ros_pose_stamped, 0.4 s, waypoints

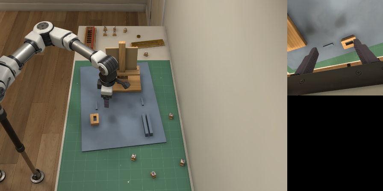R 674 144 163, -6 8 -99, -4 -100 -8, 80. Base. Camera 803 -699 1182, 3 65 -76, 100 1 5
pose: {position: {x: 0.6739, y: 0.1436, z: 0.1627}, orientation: {x: -0.999, y: 0.016, z: 0.031, w: 0.040}}
gripper: {position: 0.0802}
base: {forward: 0.0000, left: 0.0000, turn_left: 0.000}

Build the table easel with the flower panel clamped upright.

pose: {position: {x: 0.6129, y: 0.1112, z: 0.0696}, orientation: {x: -0.988, y: -0.084, z: 0.129, w: -0.009}}
base: {forward: -0.0001, left: -0.0002, turn_left: 0.000}
